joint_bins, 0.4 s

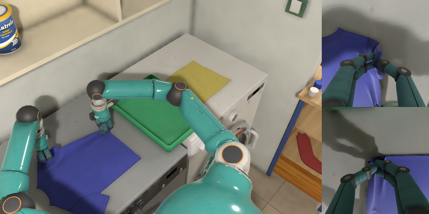R joints 118 47 -67 75 88 -96 -127, 621 -99 30, 8 0 -100, -100 -2 -8, 0, tips 0 -4 142, 12 7 144, -12 7 145. L joints 124 48 -74 64 -88 94 26, 660 140 53, 10 1 -100, 95 -29 9, 0, tips 0 6 142, 12 -7 144, -12 -7 144. Torso joints 336. Base. Camera -121 309 1003, 48 -49 -72, -72 -69 -1

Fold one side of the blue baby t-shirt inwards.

126 140 129 161 113 138 148 0 128 128 128 128 128 128 128 128 128 127 156 131 194 117 116 202 0 128 128 128 128 128 128 128 128 128 128 128 128 128
